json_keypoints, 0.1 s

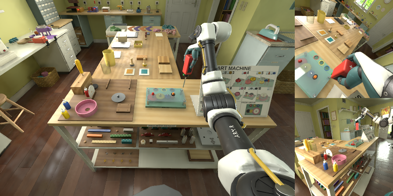R 591 -511 263, 2 8 -100, 98 -17 1, 36, tips 14 21 124, 24 71 125, 7 72 125, -10 43 56, -22 42 51. Base. Head -23 42. Camera 78 -38 617, 67 -28 -69, -39 -92 0
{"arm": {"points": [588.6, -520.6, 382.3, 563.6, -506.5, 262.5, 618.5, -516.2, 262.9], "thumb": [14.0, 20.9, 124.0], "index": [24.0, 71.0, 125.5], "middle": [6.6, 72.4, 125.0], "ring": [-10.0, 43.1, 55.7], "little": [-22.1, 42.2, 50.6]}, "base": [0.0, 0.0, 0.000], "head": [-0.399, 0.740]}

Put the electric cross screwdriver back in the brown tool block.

{"arm": {"points": [602.9, -525.5, 373.6, 586.3, -512.8, 253.7, 626.3, -522.8, 254.2], "thumb": [16.8, 54.7, 112.3], "index": [22.3, 53.6, 120.6], "middle": [5.7, 55.5, 118.3], "ring": [-10.8, 43.3, 56.1], "little": [-21.7, 42.3, 50.7]}, "base": [0.0, 0.1, 0.000]}
